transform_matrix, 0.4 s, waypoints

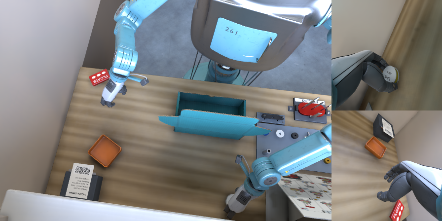R 445 -374 86, -17 -2 -99, 87 -47 -14, 44, tips 15 17 124, 21 76 125, 4 77 125. L 657 168 16, 4 13 -99, -95 30 0, 52, tips 15 -12 125, 21 -79 125, 4 -79 125. Base. Camera 724 -72 969, -31 -11 -94, -34 94 0
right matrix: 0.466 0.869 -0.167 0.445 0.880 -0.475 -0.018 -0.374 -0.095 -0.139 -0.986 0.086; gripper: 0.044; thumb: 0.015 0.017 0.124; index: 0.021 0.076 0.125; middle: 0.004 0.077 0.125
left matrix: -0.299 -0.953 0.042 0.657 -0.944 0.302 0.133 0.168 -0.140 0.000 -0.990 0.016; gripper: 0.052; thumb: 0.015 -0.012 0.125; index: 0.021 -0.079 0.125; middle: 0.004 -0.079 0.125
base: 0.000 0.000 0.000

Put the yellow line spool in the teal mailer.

right thumb: 0.015 0.018 0.124; middle: 0.004 0.076 0.125
left matrix: -0.299 -0.953 0.042 0.657 -0.944 0.302 0.133 0.168 -0.140 0.000 -0.990 0.027; gripper: 0.036; thumb: 0.016 -0.032 0.122; index: 0.021 -0.066 0.123; middle: 0.004 -0.070 0.123
